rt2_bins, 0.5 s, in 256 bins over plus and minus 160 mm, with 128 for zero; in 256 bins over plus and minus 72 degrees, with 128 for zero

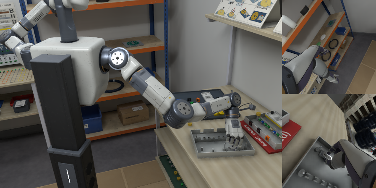R 105 -735 19, -4 7 -100, -96 -28 2, 6, tips 17 33 124, 16 62 125, 7 45 63, -10 43 56, -22 42 50. L 550 297 464, 0 0 -100, -100 0 0, 96, tips 15 12 123, 21 -106 124, 4 -106 125, -13 -107 122, -28 -104 102. Base. Camera -962 -608 814, 86 25 -44, 26 -97 -6

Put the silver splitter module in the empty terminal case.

0 128 128 130 128 128 128 231 127 113 132 126 143 132 128 128 128 128 128 128 128 128 128 128 128 128 128 128 128 0 128 128 128 128 128 128 128 128 128 128 128 128 128 128 128 128 128 128
